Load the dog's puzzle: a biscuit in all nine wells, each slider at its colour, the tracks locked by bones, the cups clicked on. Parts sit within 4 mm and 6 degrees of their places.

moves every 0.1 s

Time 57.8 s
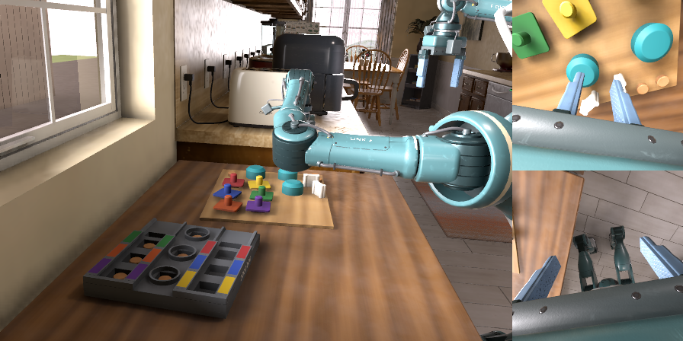C517 R624533561500600500592500539110e696491541 L531586540500600500557500582037e522554469

L528501545500506500500e515489543
L527503544500506500500e518493543
L525508541501506499500e518499537
L519512531501505500500
L513513521501503500500
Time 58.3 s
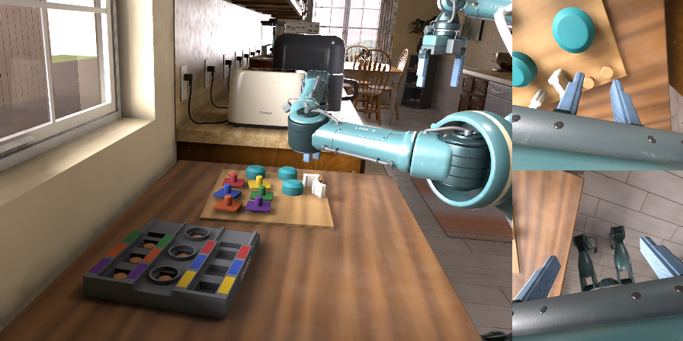C517 R624532561500600500592500539110e696491541 L544589563501600500566500575037e531551490

L506509510500502500500
hold
L500500500
hold
L501501500
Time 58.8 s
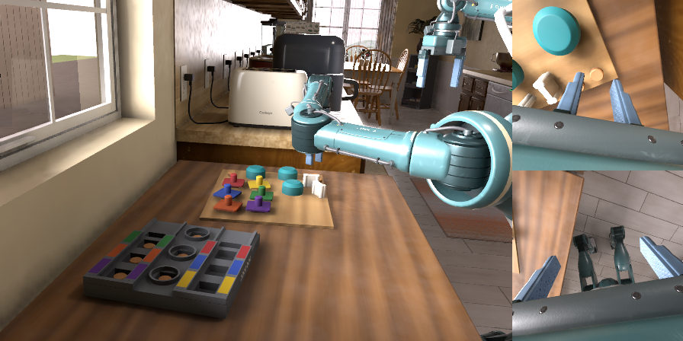C517 R624533561500600500592500539110e696491541 L546591565501600500567500574037e532552493

L502506498
L504512497500500501500
L503518497
L501520499
L499517500
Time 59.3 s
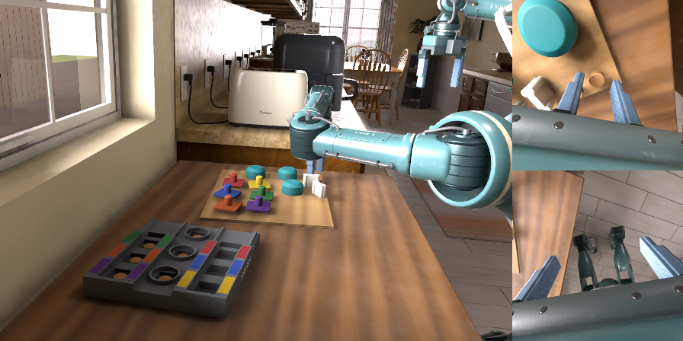C517 R624533561500600500592500539110e696491541 L547599564500600500567500574037e532556492

L500510500
L500505500
hold
L500500500
L501500500500500500482
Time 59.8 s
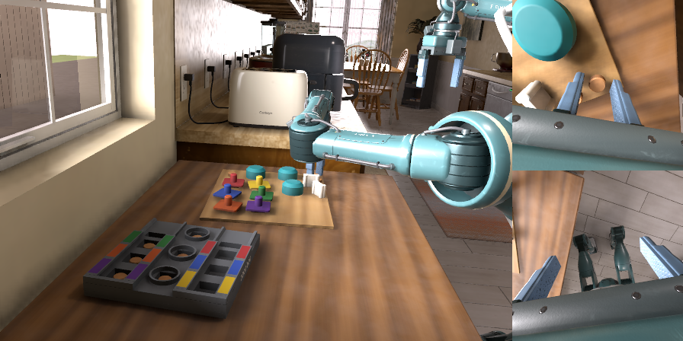C517 R624533561500600500592500539110e696491541 L547601564500600500567500574036e532557491

hold
L500500500
hold
hold
hold
L499486497
